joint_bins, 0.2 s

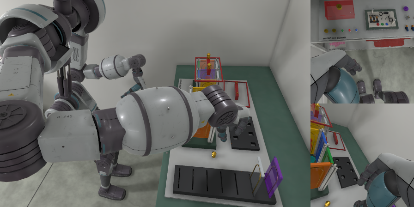R joints 111 64 -105 98 102 -40 -16, 735 -306 1055, 4 4 -100, 71 70 6, 37, tips 21 29 153, 33 87 155, 8 87 155. L joints -13 8 2 137 27 -107 37, 233 135 786, -56 -50 -66, -69 -16 71, 119, tips 21 14 152, 30 -130 154, 6 -130 154. Torso joints 526. Base. Camera 600 -828 1635, -17 74 -65, 98 16 -7

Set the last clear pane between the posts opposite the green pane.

137 127 116 124 108 135 165 80 128 128 128 128 128 128 128 128 128 129 128 128 129 128 127 128 255 128 128 128 128 128 128 128 128 128 127 128 128 128
